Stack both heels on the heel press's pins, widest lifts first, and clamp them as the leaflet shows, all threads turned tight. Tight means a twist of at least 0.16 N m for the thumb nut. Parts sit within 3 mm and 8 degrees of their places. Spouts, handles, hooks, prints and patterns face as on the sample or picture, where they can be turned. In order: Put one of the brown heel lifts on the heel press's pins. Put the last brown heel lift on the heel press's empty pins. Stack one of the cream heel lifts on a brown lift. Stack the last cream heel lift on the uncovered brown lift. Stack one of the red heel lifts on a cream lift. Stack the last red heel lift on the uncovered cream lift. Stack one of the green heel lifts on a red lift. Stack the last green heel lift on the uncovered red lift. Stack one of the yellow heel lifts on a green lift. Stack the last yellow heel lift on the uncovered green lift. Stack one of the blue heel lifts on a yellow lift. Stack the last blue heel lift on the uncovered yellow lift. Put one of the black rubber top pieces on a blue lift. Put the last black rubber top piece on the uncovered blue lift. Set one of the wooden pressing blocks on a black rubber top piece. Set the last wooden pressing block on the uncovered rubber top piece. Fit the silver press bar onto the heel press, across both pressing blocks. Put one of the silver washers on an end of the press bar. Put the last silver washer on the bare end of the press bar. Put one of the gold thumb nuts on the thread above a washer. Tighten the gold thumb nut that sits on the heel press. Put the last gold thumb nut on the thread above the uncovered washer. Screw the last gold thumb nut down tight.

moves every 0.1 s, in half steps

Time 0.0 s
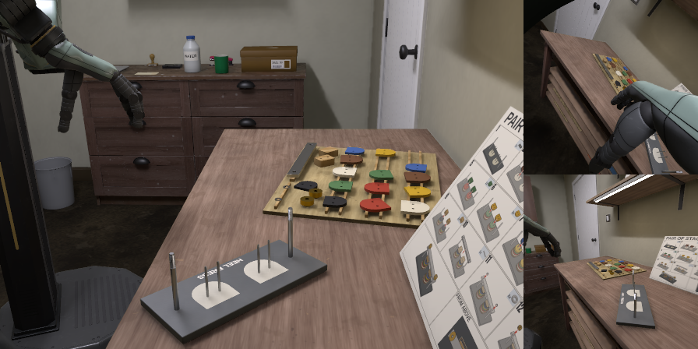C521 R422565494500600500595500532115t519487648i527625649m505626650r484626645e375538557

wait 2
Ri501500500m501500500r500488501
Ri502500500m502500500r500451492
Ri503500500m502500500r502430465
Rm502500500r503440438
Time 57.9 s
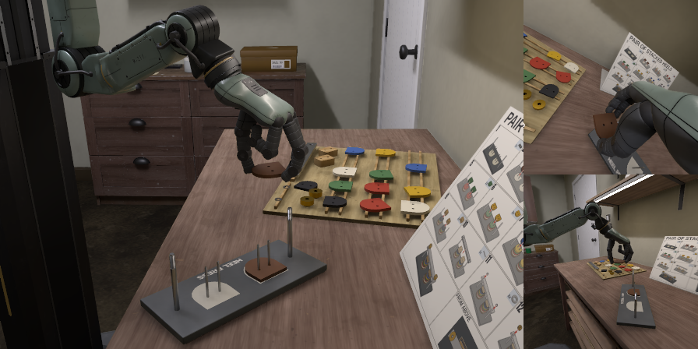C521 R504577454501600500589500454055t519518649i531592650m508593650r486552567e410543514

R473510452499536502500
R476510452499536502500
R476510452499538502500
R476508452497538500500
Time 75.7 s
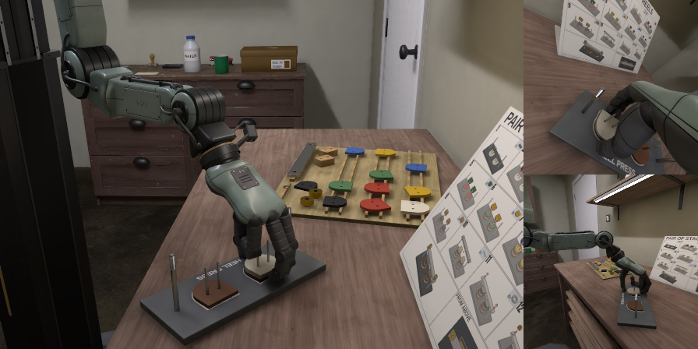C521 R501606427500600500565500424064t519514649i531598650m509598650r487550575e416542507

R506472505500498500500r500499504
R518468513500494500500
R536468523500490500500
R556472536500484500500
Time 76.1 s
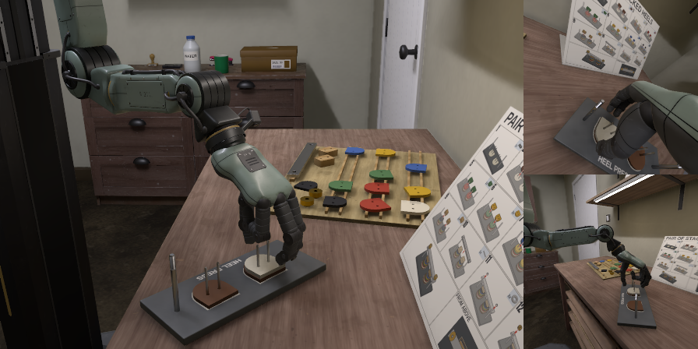C521 R505600430500600500568500427064t519514649i531598650m508598650r487549579e417542507

R573478548502478501500
R584482555500474500500r500500501
R588488558500472500500
R589490559501470498500
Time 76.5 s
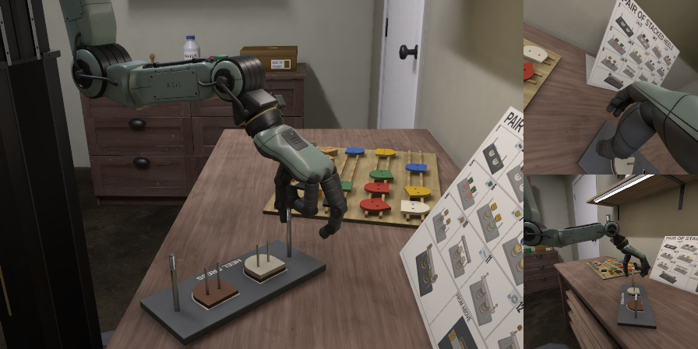C521 R523596442499600499581500441064t519514649i531598650m508598650r487549580e424541504

R591492561501470498500
R591494561501472498500
R591494561501472498500
R589494559501472498500
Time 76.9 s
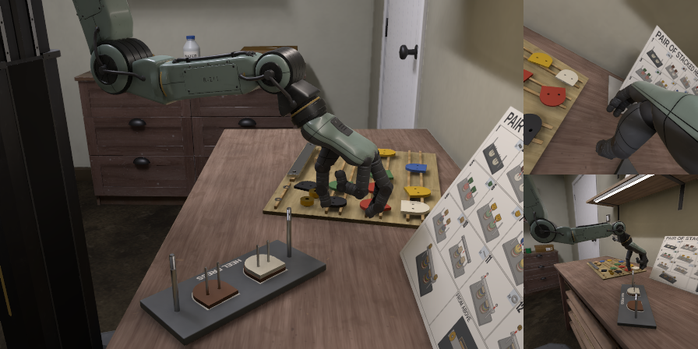C521 R543594456499600499592500461064t519514649i531598650m508598650r487549580e436539501

R590496558501472498500
R592498559501470498500
R589500559501472498500
R586504557501472498500
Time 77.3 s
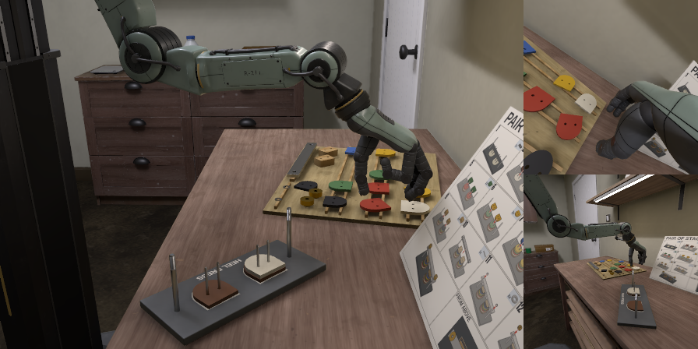C521 R563594469499600500598501482064t519514649i531598650m508598650r487549580e452533499

R577510552501474498500
R564516543501480498500
R544520528500488497500
R524520513500494497500
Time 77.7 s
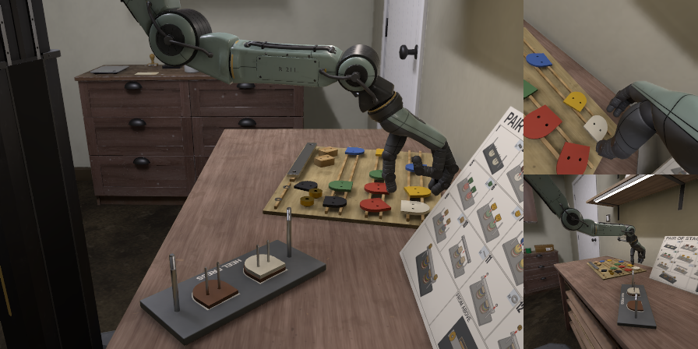C521 R577597479499600499600501498064t519514649i531598650m508598650r487549580e465525498

R507516504
R503508500501498498500
hold
R501502498
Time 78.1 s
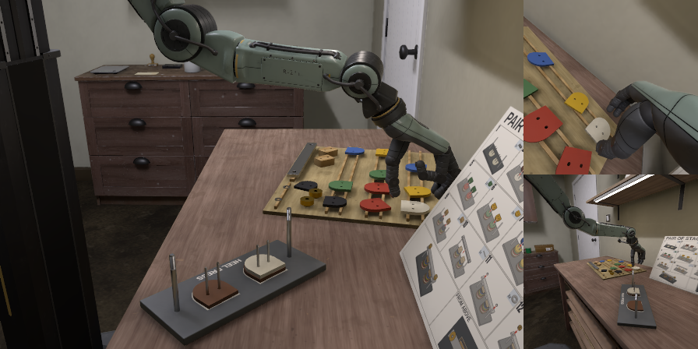C521 R578599480500600500600500500064t519514649i531598650m508598650r487549580e467524498

hold
hold
hold
R498510499t500499500i500501500m500501500
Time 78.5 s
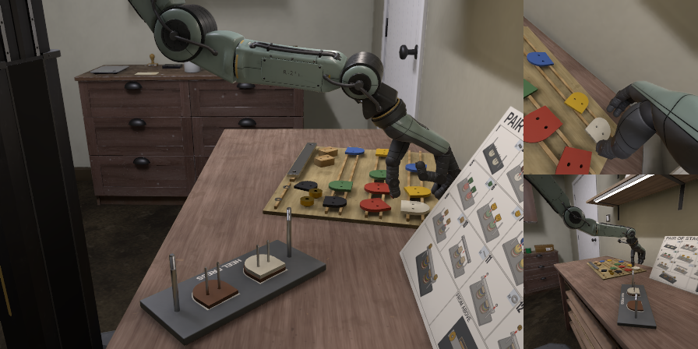C521 R578600480500600500600500500064t519514649i531598650m508598650r487549580e467524498

R497522497
R498528499
R501528498
R500524500
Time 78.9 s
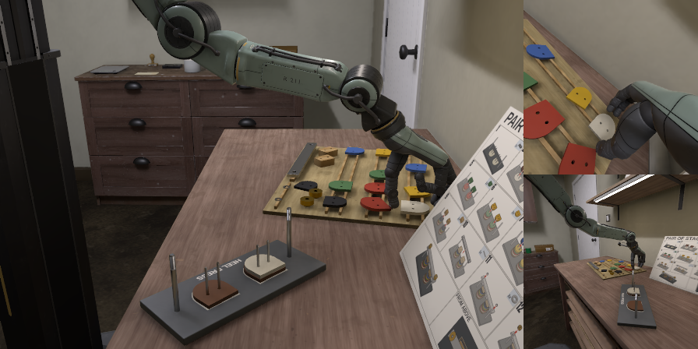C521 R578606480500600500600500500066t519514649i531599650m509598650r487549580e469522497

R498518499
hold
R497506500
hold
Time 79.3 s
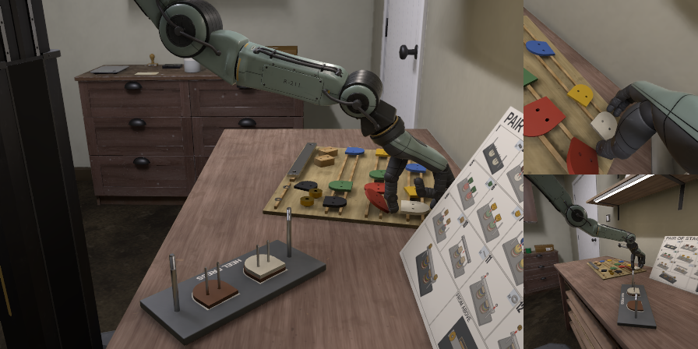C521 R578608479500600500600500500065t519514649i531599650m509598650r487549580e470522497

hold
Rt500502500i500499500m500498500
Rt500505500i500495500m500495500
hold
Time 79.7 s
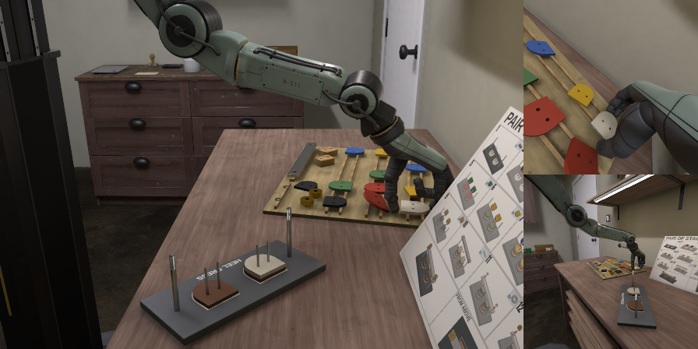C521 R578608479500600500600500500059t519517649i531596650m508595650r487549580e470522497

Rt500505500i500495500m500495500
Rt500504500i500494500m500495500
Ri500494500m500495500
Rt500499500i500499499m500495500
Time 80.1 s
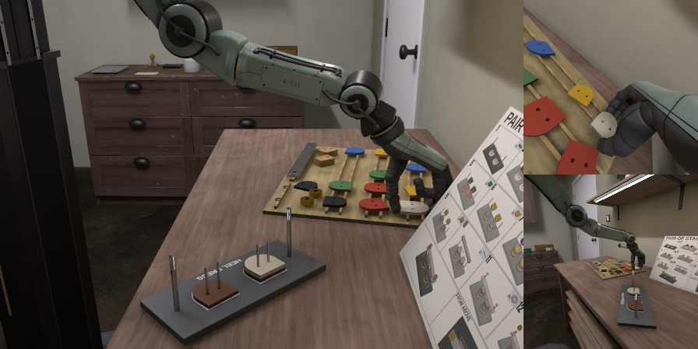C521 R578608479500600500600500500053t519519649i531592651m508590650r487549580e470522497

Rm500495500
Rt501504499i500496499m500499499r500500499
Rt501510499i500494500m500499499r500500497
Rt501513499i499493500m500498499r500500496
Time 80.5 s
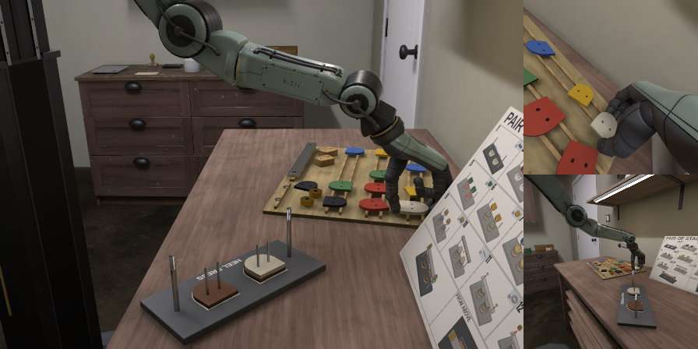C521 R578608479500600500600500500052t519519648i531591650m508589650r487549578e470522497

Rm500496499
Ri499493499r500500497
Ri499492499r500500497
Rr500500497
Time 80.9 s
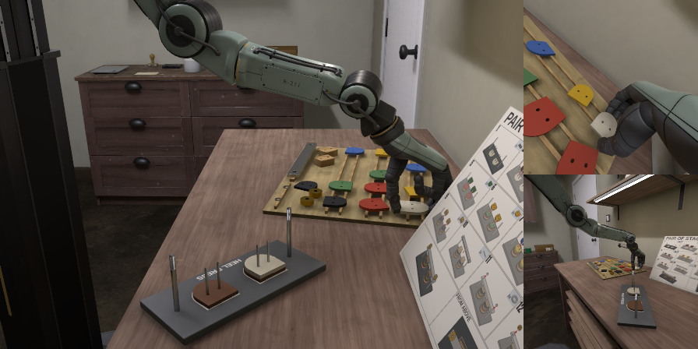C521 R578608479500600500600500500051t519520649i531591650m508589650r487549574e470522497

Rr500500497
Rr500501497
R500498500
R500486500r500501497
